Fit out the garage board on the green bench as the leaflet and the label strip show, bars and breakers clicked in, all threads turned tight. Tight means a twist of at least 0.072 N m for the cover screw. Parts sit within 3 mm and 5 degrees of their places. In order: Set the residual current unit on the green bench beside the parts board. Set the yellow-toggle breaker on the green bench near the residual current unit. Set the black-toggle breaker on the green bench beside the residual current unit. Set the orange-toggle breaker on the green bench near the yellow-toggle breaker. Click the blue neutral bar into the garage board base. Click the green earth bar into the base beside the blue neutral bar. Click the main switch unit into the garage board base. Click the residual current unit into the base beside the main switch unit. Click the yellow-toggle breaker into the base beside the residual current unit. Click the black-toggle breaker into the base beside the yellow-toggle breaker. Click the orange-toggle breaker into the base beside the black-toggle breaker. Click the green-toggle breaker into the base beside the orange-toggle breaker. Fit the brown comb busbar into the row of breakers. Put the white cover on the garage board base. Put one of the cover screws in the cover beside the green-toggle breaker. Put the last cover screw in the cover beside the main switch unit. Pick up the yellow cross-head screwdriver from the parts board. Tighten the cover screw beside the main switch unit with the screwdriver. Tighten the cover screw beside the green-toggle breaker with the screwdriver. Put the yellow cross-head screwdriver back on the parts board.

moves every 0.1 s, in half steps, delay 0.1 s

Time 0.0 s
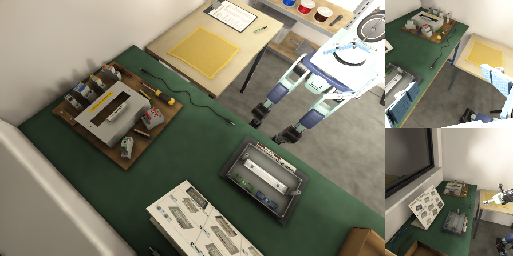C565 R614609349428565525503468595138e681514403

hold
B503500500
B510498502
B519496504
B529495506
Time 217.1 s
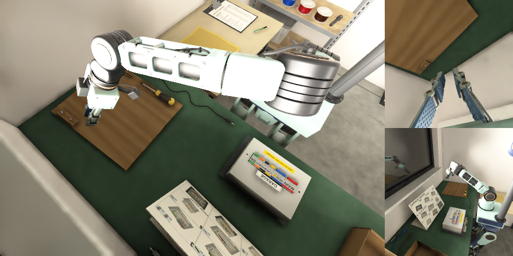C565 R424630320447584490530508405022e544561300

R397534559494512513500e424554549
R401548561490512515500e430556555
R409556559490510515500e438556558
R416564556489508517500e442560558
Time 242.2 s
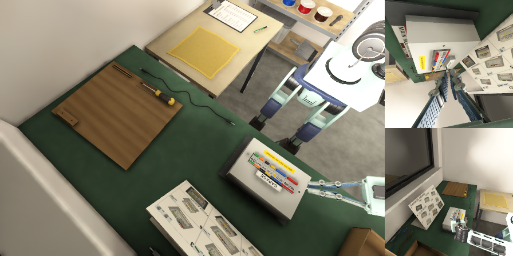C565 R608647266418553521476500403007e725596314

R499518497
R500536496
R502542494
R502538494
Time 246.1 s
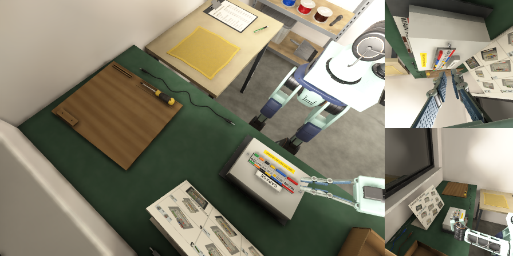C565 R600646272420551530476518405014e719595310

R415472581555498485500e439482466
R415472581556498483539e435480468
R419476579554498482500e433480471
R423478576553496480500e433482474
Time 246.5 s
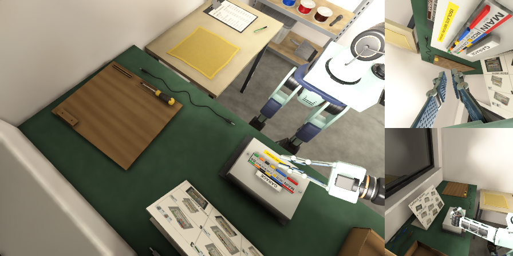C565 R581640289425545549482558420023e705590303

R427480574551494476500e436484478
R428482575548494474500e436486481
R432484573547494471500
R436488571545492470500
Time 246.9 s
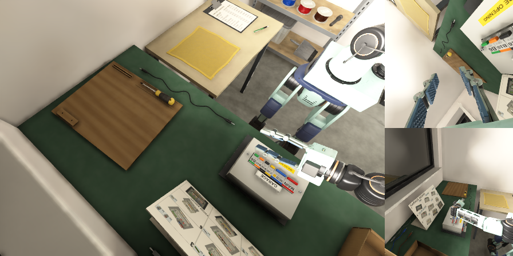C565 R567637304430539560497582443053e694587299

R437490569545490467500
R438494567543490466500
R437498564541488465500
R439502563541488462500
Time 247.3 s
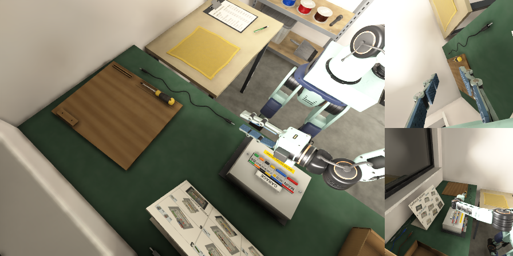C565 R552635320435534568526594478053e676582297

R437506562539486461500
R436508559536484462500
R437510557535482460500
R436514556534482458500e432494509
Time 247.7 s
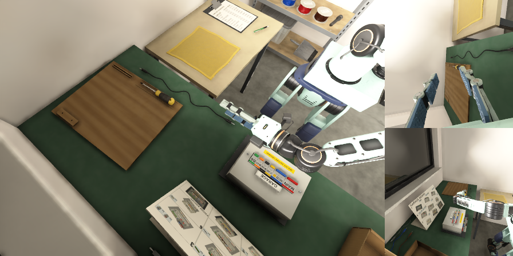C565 R540636332437533571551586505053e665580298

R432518554533480459500e430496512
R429522552533478459500e430492517
R426522552530476460500
R423524553530472460500
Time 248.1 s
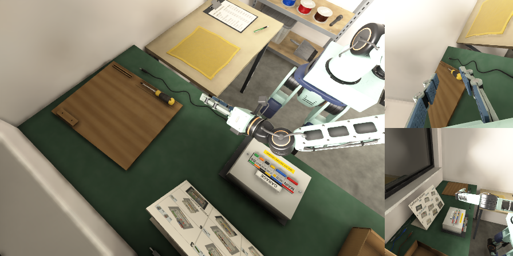C565 R524641344437534570571562534053e649578301

R419526553531470463500
R413526554532468466500
R407524557532466468500
R406522558533464471500
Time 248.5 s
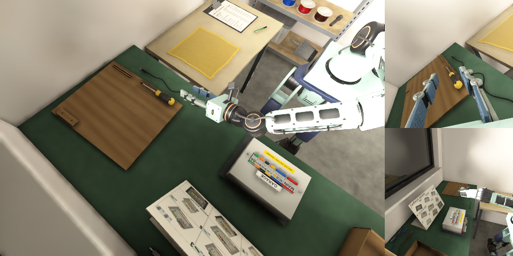C565 R506646355432536564573530561053e633578306

R413522554529468476500
R427528548525472483500
R449546532518480490500
R471562515510488495500
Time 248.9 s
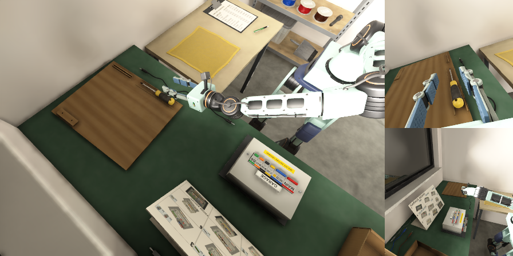C565 R488654368425535556560502580053e616588314

R489562502
R497550501502498501500
R500528500
R501510498
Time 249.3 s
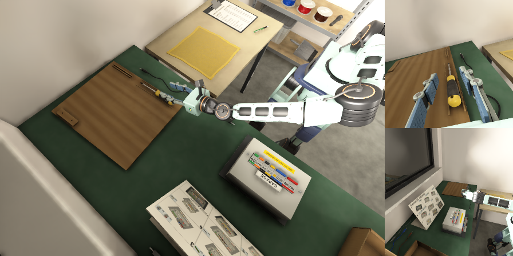C565 R486665368424534555558500581053e615598313

hold
R500500500
R497504501
R494522501
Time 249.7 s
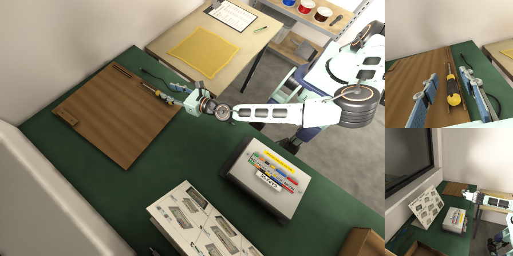C565 R486665368424534555558500581053e615598313

R490544501500498500500
R490556501
R493554500
R498542499497498501500
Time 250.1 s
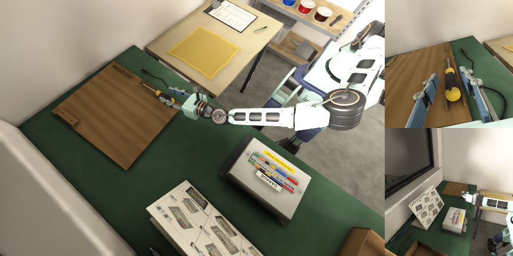C565 R484674368423534554558500582053e613605314

R500530500
R500514500
hold
hold
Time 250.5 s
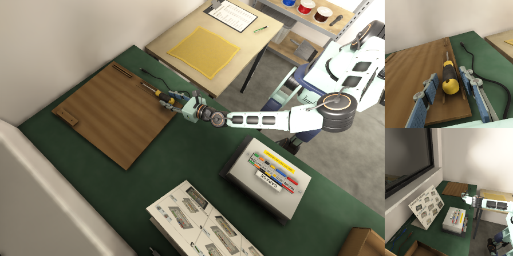C565 R484679368423534553557501582053e612610315

R500500500501500498460
R500500500501500498460
R500500500500500500460
R500500500500500500460
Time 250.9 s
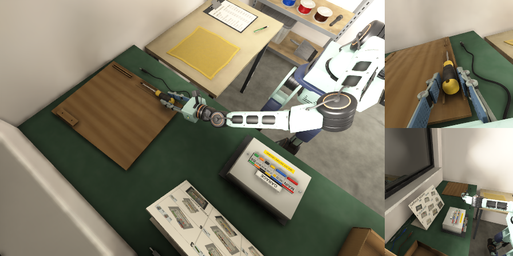C565 R484679368423535553557500582033e612610315

R500500500
hold
hold
hold
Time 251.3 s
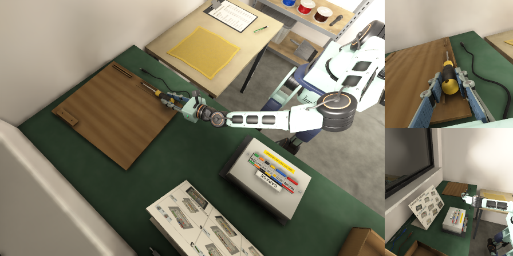C565 R484679368423535553557500582032e612610315

R500476500
R500452500
R500430500
R503420499
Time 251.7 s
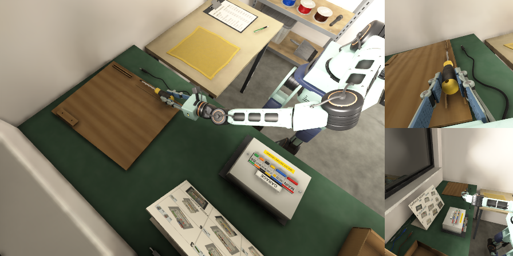C565 R484670368423535553557500582032e613603314

R508418495
R515418488497502498500e519424496
R531420474493502493500e526394504
R547422459489502488500e534366517
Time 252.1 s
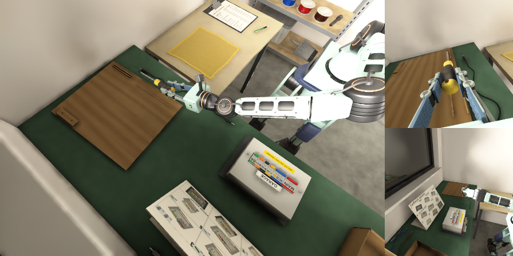C565 R488653365424538552557501582032e617584314

R562424447485502483500e541352533
R572428439481502481500
R578432434480502480500
R579434432478502479500
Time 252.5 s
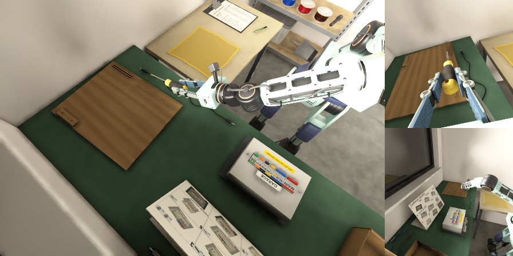C565 R501639355429552548558504581032e624561320

R579436432479502477500
R579440432479504477500
R581442429479504477500
R585444426479504477500
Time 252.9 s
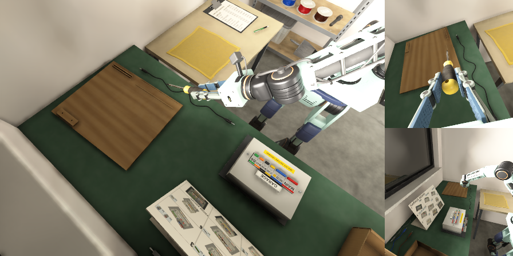C565 R520623338441572538561507579032e636534338

R585448426477504476500
R586452425477502476500
R588456426478504474500
R591458421478504474500
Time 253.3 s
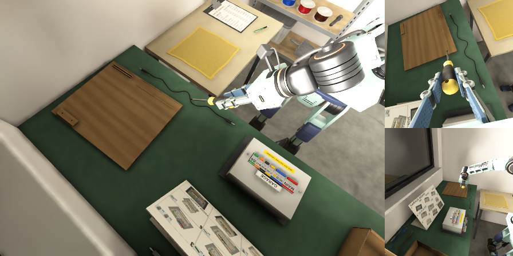C565 R539613322456586526564509577032e642526347

R591464421478504474500
R591470421478504474500
R592476419478504472500
R595480418478504472500e510498499
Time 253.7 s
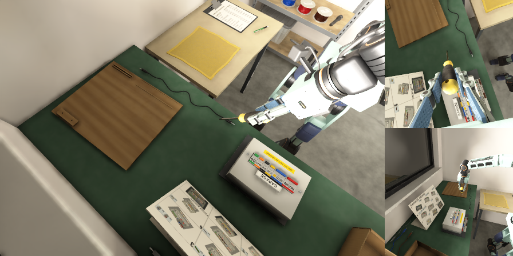C565 R557606308471595514567509574032e645524351

R595484418478504472500
R596488417478504472500
R596494417478504472500
R595500418478504472500
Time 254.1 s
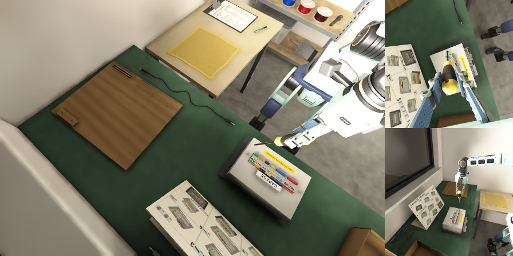C565 R577603290491600499570507571032e647524351

R597506419478504472500
R594510420481506471500
R583516430483504475500
R565526442485502479500
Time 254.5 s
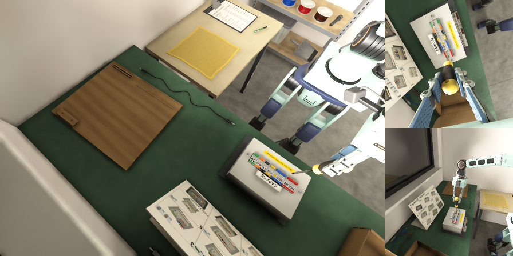C565 R597604273511598484573502568032e647524350

R538540467490502486500
R513552487
R502546497
R500532500
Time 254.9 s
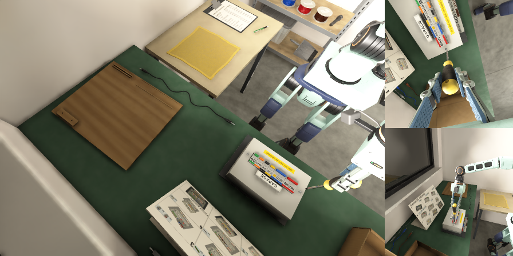C565 R604614267519596478574500567032e646525348

hold
R499504502
R500500500
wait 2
R499510497
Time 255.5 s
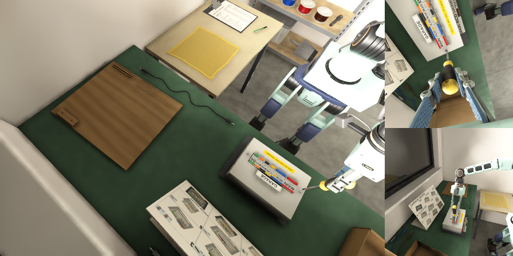C565 R604616267519596478574501567032e646525347

R502518494499500502500
R502518494
R502510497
R501506498
